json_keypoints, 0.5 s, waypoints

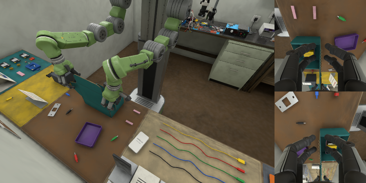R 638 -176 166, -1 20 -98, -100 1 1, 22, tips 18 -19 146, 18 19 146, -18 19 146, -18 -18 146. L 640 101 166, 0 -21 -98, 100 -1 0, 22, tips 18 19 146, 18 -19 147, -18 -19 147, -18 19 147. Base. Camera 936 410 712, -59 -32 -74, -50 87 2
{"right": {"points": [638.6, -200.4, 283.2, 658.7, -176.2, 165.6, 616.9, -175.7, 165.9], "thumb": [18.4, -18.8, 146.4], "index": [18.4, 18.9, 146.2], "middle": [-18.4, 18.8, 146.3], "ring": [-18.4, -18.4, 146.3]}, "left": {"points": [639.9, 126.4, 283.4, 660.5, 100.7, 166.1, 618.7, 101.1, 166.1], "thumb": [18.4, 19.0, 146.5], "index": [18.4, -18.8, 146.8], "middle": [-18.4, -18.6, 146.7], "ring": [-18.4, 18.6, 146.6]}, "base": [0.0, 0.0, 0.000]}

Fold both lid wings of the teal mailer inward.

{"right": {"points": [637.5, -199.3, 283.5, 658.1, -175.1, 165.9, 616.1, -174.6, 166.2], "thumb": [18.4, -18.7, 146.2], "index": [18.4, 19.0, 146.1], "middle": [-18.4, 19.1, 146.1], "ring": [-18.4, -19.5, 146.1]}, "left": {"points": [639.7, 127.3, 283.9, 660.2, 101.5, 166.7, 618.7, 101.9, 166.6], "thumb": [18.4, 18.8, 147.0], "index": [18.4, -19.2, 146.9], "middle": [-18.4, -18.9, 146.8], "ring": [-18.4, 18.9, 146.7]}, "base": [0.1, 0.1, 0.000]}
